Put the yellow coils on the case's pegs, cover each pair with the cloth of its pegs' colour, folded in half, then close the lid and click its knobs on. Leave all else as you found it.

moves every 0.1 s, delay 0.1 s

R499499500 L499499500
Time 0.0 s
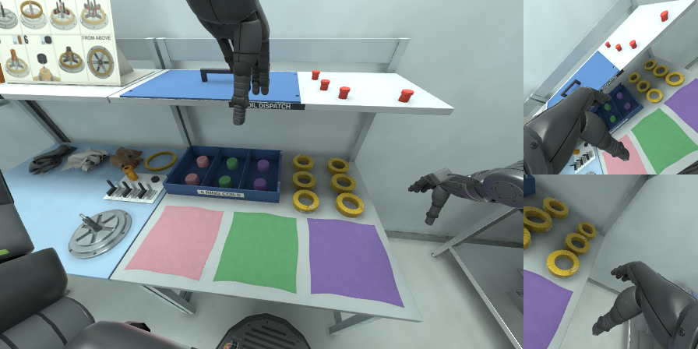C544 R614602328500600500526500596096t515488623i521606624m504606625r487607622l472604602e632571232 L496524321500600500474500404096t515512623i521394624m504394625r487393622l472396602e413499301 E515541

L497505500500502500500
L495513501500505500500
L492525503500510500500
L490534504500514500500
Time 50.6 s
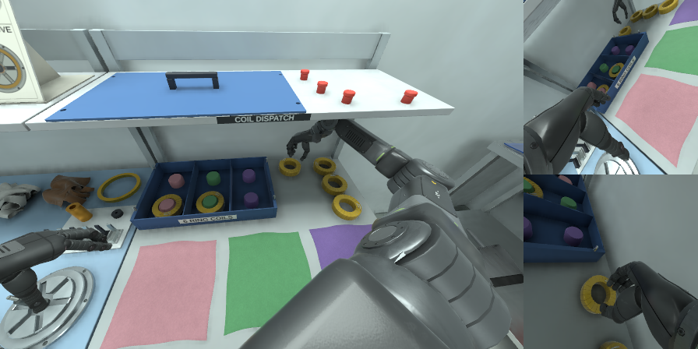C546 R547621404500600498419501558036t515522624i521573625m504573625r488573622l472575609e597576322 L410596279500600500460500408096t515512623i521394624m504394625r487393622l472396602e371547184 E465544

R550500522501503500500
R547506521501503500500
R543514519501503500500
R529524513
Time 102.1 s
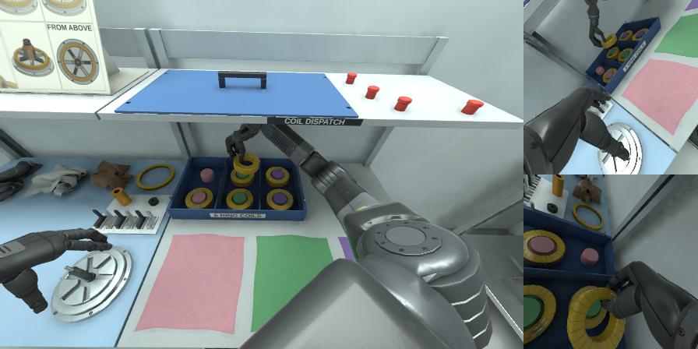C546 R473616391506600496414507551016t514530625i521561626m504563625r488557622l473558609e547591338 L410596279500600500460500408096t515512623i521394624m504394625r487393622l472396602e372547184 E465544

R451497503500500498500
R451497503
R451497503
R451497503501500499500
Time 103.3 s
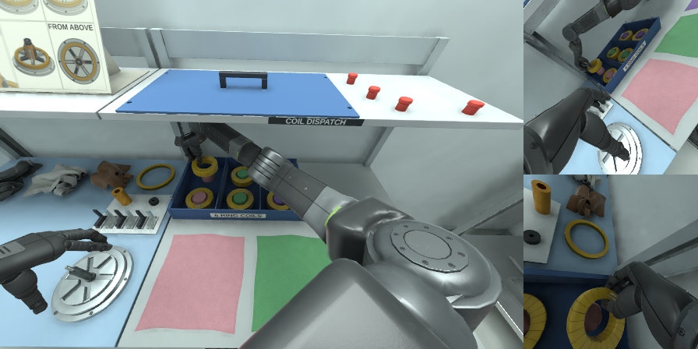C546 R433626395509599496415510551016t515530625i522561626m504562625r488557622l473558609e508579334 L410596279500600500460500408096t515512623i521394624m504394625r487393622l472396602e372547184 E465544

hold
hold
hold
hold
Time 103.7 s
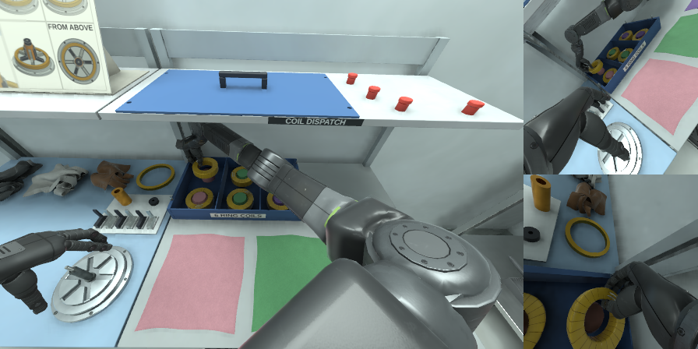C546 R433627395509600496415510551016t515530625i522561626m504562625r488557622l473558609e508579334 L410596279500600500460500408096t515512623i521394624m504394625r487393622l472396602e372547184 E465544

hold
R502497499
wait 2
R503498500500502500500
R503499500501504501500
R504502501501506501500
R504504501501506501500
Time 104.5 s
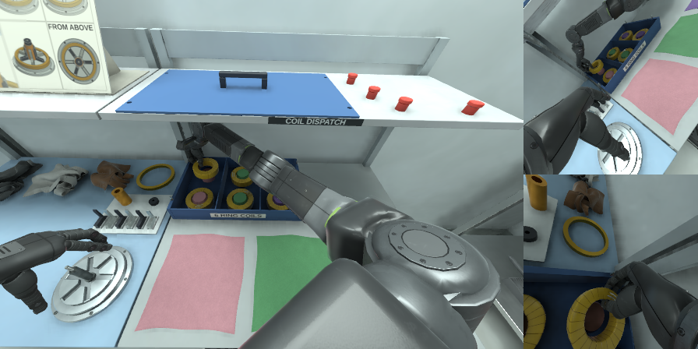C546 R434628396508600497416508554016t515530625i522561626m504562625r488557622l473558609e509581334 L410596279500600500460500408096t515512623i521394624m504394625r487393622l472396602e372547184 E465544

R504506501
R502505500500502500500
R501503499
R500503498
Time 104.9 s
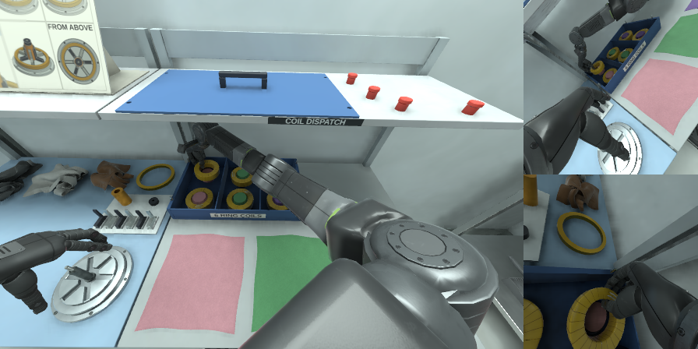C546 R434631396507600498419507558016t515530625i522561626m504562625r488557622l473558609e510584333 L410596279500600500460500408096t515512623i521394624m504394625r487393622l472396602e372547184 E465544

R501502499
R501500499t504534485r500499500
hold
hold
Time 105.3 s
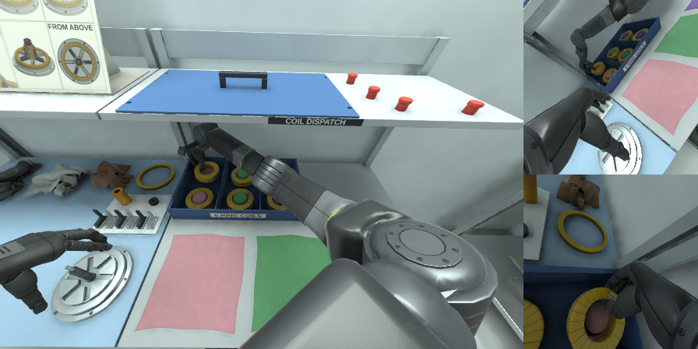C546 R434633396507600498419507558016t515530625i522561626m504562625r488557622l473558609e510584333 L410596279500600500460500408096t515512623i521394624m504394625r487393622l472396602e372547184 E465544

hold
R502499499500500500500t502518494i499491497m500496499
Rt499500500i500499500m500499500r500500499
R502499499t500499500i500501500m500501500r500501500l500501500
R501498500t500499500i500502500m500502500r500503500l500502500
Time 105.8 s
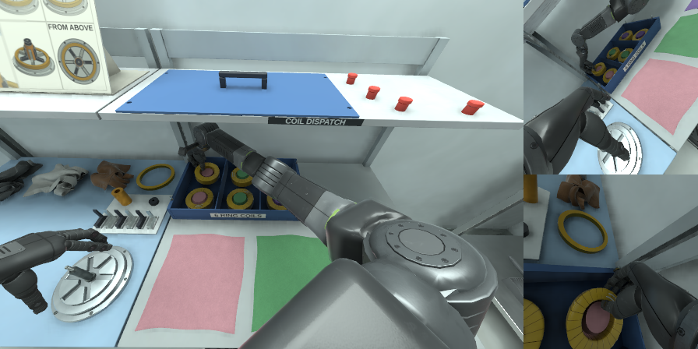C546 R434633396506600498419506558020t515527625i522561626m504563625r488556621l473558609e511585333 L410596279500600500460500408096t515512623i521394624m504394625r487393622l472396602e372547184 E465544

Ri500502500m500503500r500504501l500503500
Rt500498500i500503500m500503500r500504500l500504500
Rt500497500i499505500m500504500r500509500l498509500
Rt500498500m500502500r500507500l498510500
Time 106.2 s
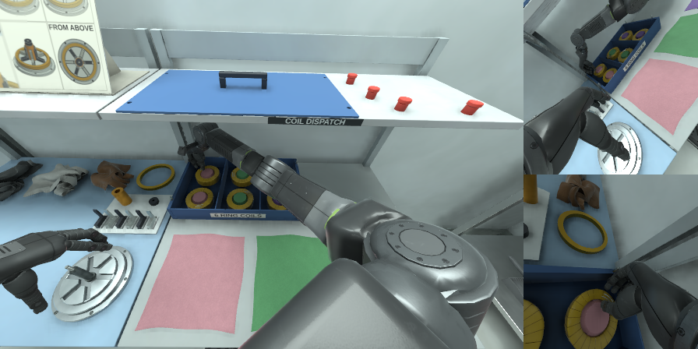C545 R434633396507600498419507558024t515526625i522565626m504566625r488562622l474561609e510584333 L410596279500600500460500408096t515512623i521394624m504394625r487393622l472396602e372547185 E465544

Rt500500499i499502499l498511500
Rm500499500l498510500
Rl498510500
R502495501l497509501 L503500499500501500500t500495501i500505501m500506500r500506500l500504502
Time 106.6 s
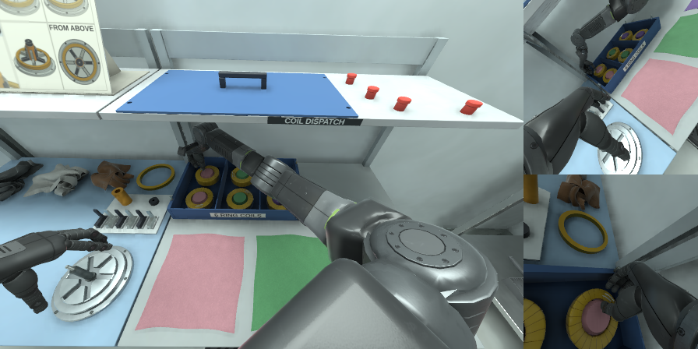C545 R434633396507600498419507558025t515526624i521566625m504567625r488567622l475567608e510584334 L410596279500600500460500408096t515512623i521394624m504394625r487393622l472396602e372547185 E465544

R504486500l496508501 L506503498500503500500t500489501i500511501m500511500r500511500l500508504
R507474496l495507501 L511506495500507500500t500489501i500512501m500512500r500512500l500508504
R510463490l495504500 L515509492500510500500t500488500i500512500m500512500r500512500
R510465479500497500500l499497500 L518511490500512500500t500488500i500511500m500512500r500512500l501506503
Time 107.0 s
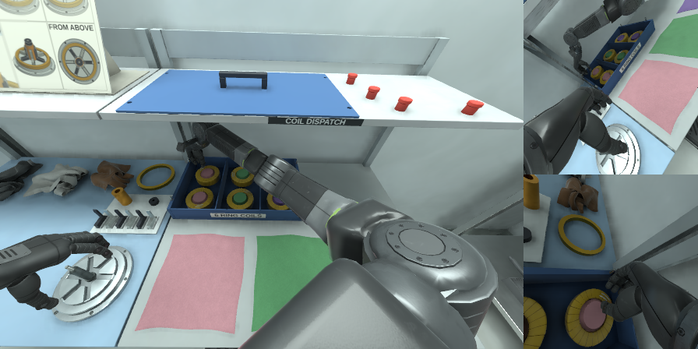C546 R436625394507600498419507558025t515526624i521567625m504567625r488567622l471575609e514585335 L413599277501600500453500412077t515500624i521408626m504407625r488406622l472404606e372548184 E465544

R508475468500493501500l501495500 L519512489500512500500t500488500i500511500m500512500r500512500l501510503
R506489459499489501500l502495500e523515501 L519513489500512500500t500488500i500511500m500512500r500512500l500511502
R504497455499488501500l501497500 L518513490500512500500t500486500i500506500m500503500r500505500l500509501
R503499453499487501500 L518512491500512500500t500501500i500501500m500501500r500501500l500501500
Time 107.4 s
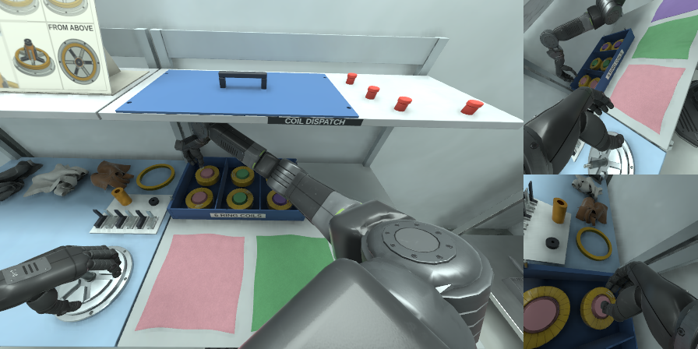C545 R438618380505600499413505548025t515526624i521567625m504567625r488567622l472570609e523590336 L420604273500600500439500421049t515485624i521421626m504420625r488420622l472416609e372550185 E465544

R503500450499487501500 L518512490500512500500t500499500i500502500m500502500r500502500l500504500
R503500450500487501500 L518512490500512500500t501484497i500511499m500508499
R503500451500488501500 L518512490500512500500t500499500i500502500m500502500r500502500l500501500
R503500452499488501500 L519512490500512500500t500502500m500501500l500501500
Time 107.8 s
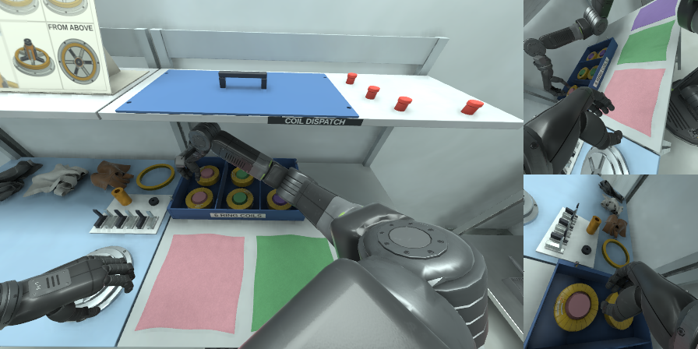C545 R438618361504600500406504533025t515526624i521567625m504567625r488567622l472570609e529597333 L426609269500600500427500432034t516475623i521428625m504425625r488422622l472419609e371551187 E465544

R503499452499488501500 L519513490500512500500m500498500
R503499451499488501500 L518512490500512500500
R503499451499487501500 L518512490500513500500e498501510
R503500451499487501500 L518512490500512500500
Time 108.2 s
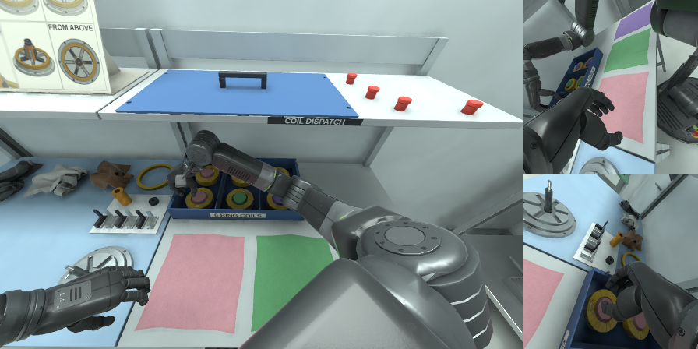C545 R439618342503600500401503516025t515526624i521567625m504567625r488567622l472570609e532601330 L433614265500600500416500445046t515483624i521423626m504423625r488422622l472420609e371553190 E465544

R503501452500487501500 L518513490500512500500
R503501452500488501500 L518513490500512500500
R502504452499488501500 L518512490500512500500
R502508453499488501500 L518512490500512501500
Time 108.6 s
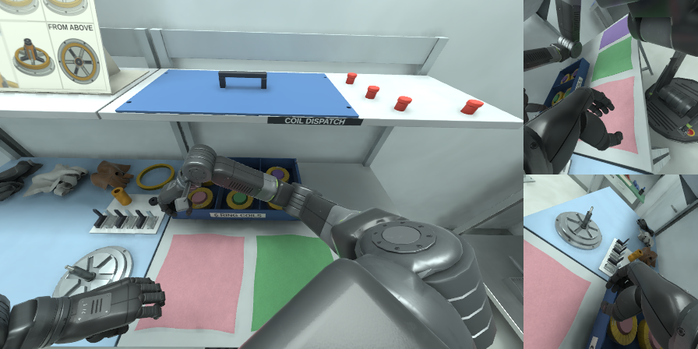C545 R439619323501600500400501499025t515526624i521567625m504567625r488567622l472570609e532605327 L440620262500600500409500460046t515483624i521423626m504423625r488422622l472420609e370555195 E465544

R501512454499488501500 L518512490500512500500
R501512459500489501500 L517511491500511500500
R501511465500491500500 L514509493500509500500
R501508473500493500500 L511507494500507500500
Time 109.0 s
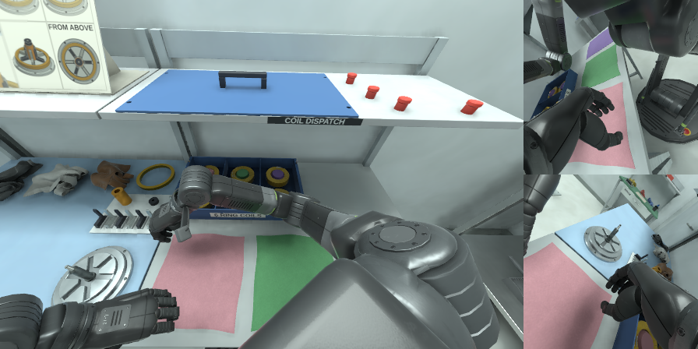C545 R439624306500600500401500484025t515526624i521567625m504567625r488567622l472570609e531610323 L446624258500600500403500474046t515483624i521423626m504423625r488422622l472420609e370558201 E465544

R501506480499495500500 L508505496500505500500
R501503488500496501500 L506503497500504500500
R501500495 L503501499
R501499499
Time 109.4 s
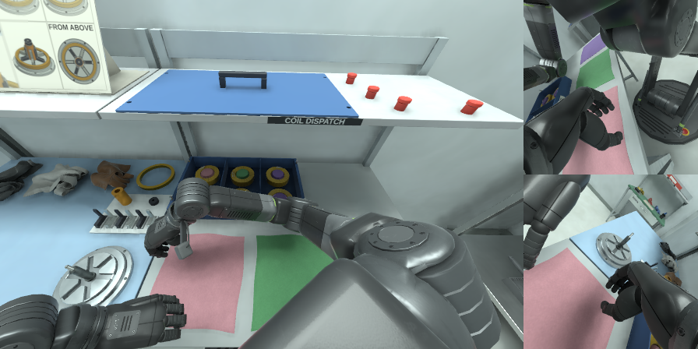C545 R439626301500600500402500479025t515526624i521567625m504567625r488567622l472570609e531611322 L448626257500600500402500480046t515483624i521423626m504423625r488422622l472420609e370559203 E465544

hold
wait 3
R500500501
hold
R500500501
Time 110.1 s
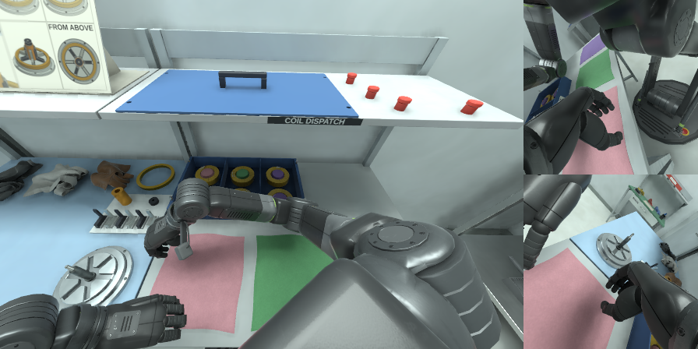C545 R439626301500600500402500479025t515526624i521567625m504567625r488567622l472570609e531611322 L448626257500600500402500479046t515483624i521423626m504423625r488422622l472420609e370559203 E465544

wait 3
B500500495
B500500481
B500500462
B500500447
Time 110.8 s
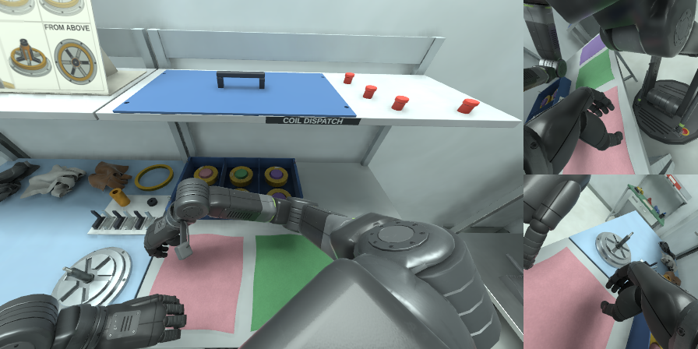C545 R439626301500600500402500479025t515526624i521567625m504567625r488567622l472570609e531611322 L448626257500600500402500479046t515483624i521423626m504423625r488422622l472420609e370559203 E465544

B500500441
B500500444
B500500457
B500500476
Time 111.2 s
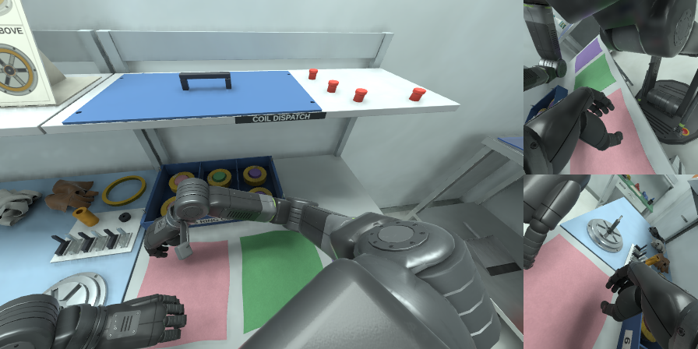C546 R439626301500600500402500479025t515526624i521567625m504567625r488567622l472570609e532611321 L448626257500600500402500479046t515483624i521423626m504423625r488422622l472420609e370559205 E465544

hold
hold
R501499500
hold
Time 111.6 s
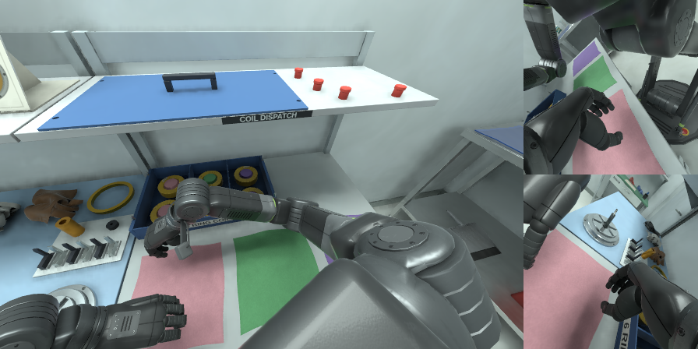C545 R439626301500600500402500479025t515526624i521567625m504567625r488567622l472570609e531611322 L448626257500600500402500479046t515483624i521423626m504423625r488422622l472420609e370559203 E465544

hold
E503501
E521506
E552516
E585526
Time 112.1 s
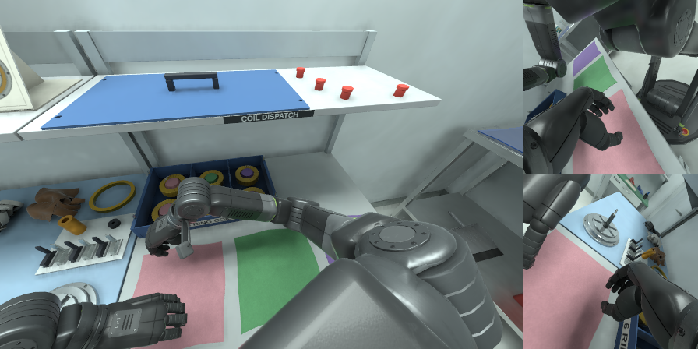C546 R440626302500600500402500481025t515526624i521567625m504567625r488567622l472570609e532611321 L449626258500600500402500481046t515483624i521423626m504423625r488422622l472420609e369559205 E466544

E608533
E612534
E595529
E562519
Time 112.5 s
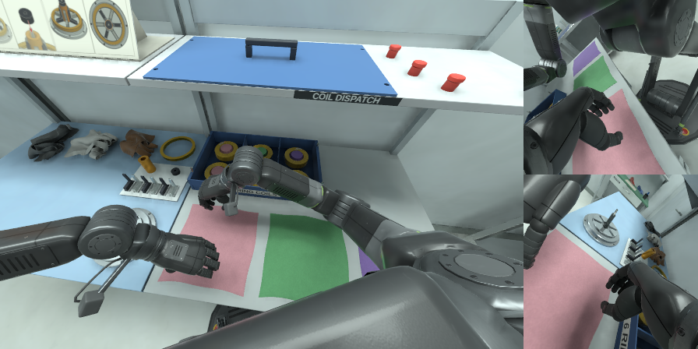C554 R476624322500600500403500525025t515526624i521567625m504567625r488567622l472570609e568609300 L465624279500600500403500525046t515483624i521423626m504423625r488422622l472420609e371556265 E491552

hold
hold
hold
hold
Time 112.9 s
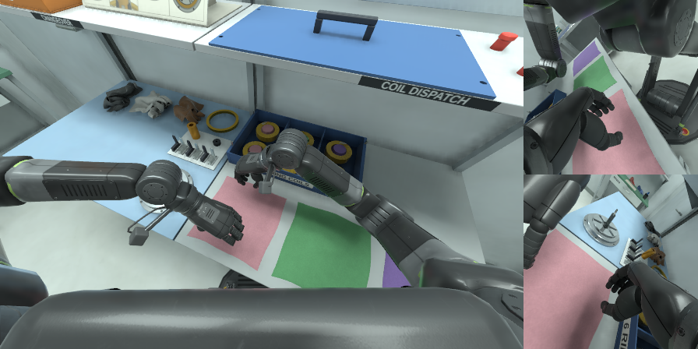C557 R491623326500600500408500539025t515526624i521567625m504567625r488567622l472570609e577608289 L472623284500600500408500540046t515483624i521423626m504423625r488422622l472420609e378556286 E500554

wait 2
R501503500t500497500i500504500m500504500r500504500l500503500 L501503500
R502508500t500491500i500509500m500510500r500510500l500509500 L501508502
R503515501t500490500i500510500m500510500r500510500l500510500 L502514503
R504518502 L502518504
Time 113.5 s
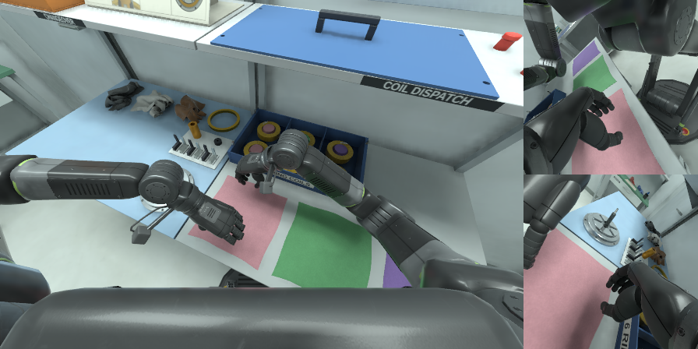C557 R491624326500600500408500540032t515523624i521571625m504571625r488571622l472573609e578608288 L472624285500600500408500540046t515483624i521423626m504423625r488422622l472420609e378556286 E500554

R504521502 L502520503
R504521501 L501520503
R502519500 L501519501
R502515500500501500500 L501516500
